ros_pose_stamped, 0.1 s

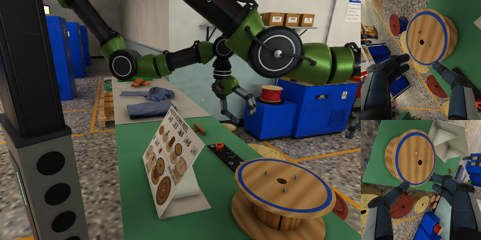R 462 -643 1133, -8 65 -76, -9 75 65, 46, tips 0 -33 145, 12 31 146, -12 31 147. L 425 -325 1133, 8 -64 -76, -10 75 -65, 46, tips 0 32 146, 12 -31 146, -12 -31 146. Base. Camera -227 -684 1385, 66 66 -36, 71 -70 1
right_pose: {position: {x: 0.4618, y: -0.6432, z: 1.1335}, orientation: {x: 0.057, y: -0.935, z: -0.348, w: 0.020}}
right_gripper: {position: 0.0462}
right_thumb: {thumb_x: 0.0000, thumb_y: -0.0326, thumb_z: 0.1454}
right_index: {index_x: 0.0115, index_y: 0.0306, index_z: 0.1463}
right_middle: {middle_x: -0.0115, middle_y: 0.0307, middle_z: 0.1466}
left_pose: {position: {x: 0.4252, y: -0.3253, z: 1.1326}, orientation: {x: -0.060, y: 0.936, z: -0.345, w: 0.022}}
left_gripper: {position: 0.0456}
left_thumb: {thumb_x: 0.0000, thumb_y: 0.0319, thumb_z: 0.1458}
left_index: {index_x: 0.0115, index_y: -0.0308, index_z: 0.1461}
left_middle: {middle_x: -0.0115, middle_y: -0.0308, middle_z: 0.1461}
base: {forward: 0.0000, left: 0.0000, turn_left: 0.000}

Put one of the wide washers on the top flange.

right_pose: {position: {x: 0.4611, y: -0.6446, z: 1.1334}, orientation: {x: 0.057, y: -0.935, z: -0.348, w: 0.020}}
right_index: {index_x: 0.0115, index_y: 0.0300, index_z: 0.1462}
right_middle: {middle_x: -0.0115, middle_y: 0.0309, middle_z: 0.1466}
left_pose: {position: {x: 0.4245, y: -0.3268, z: 1.1331}, orientation: {x: -0.060, y: 0.936, z: -0.345, w: 0.022}}
left_gripper: {position: 0.0458}
left_thumb: {thumb_x: 0.0000, thumb_y: 0.0318, thumb_z: 0.1458}
left_index: {index_x: 0.0115, index_y: -0.0310, index_z: 0.1461}
left_middle: {middle_x: -0.0115, middle_y: -0.0310, middle_z: 0.1461}
base: {forward: 0.0036, left: 0.0072, turn_left: -0.002}
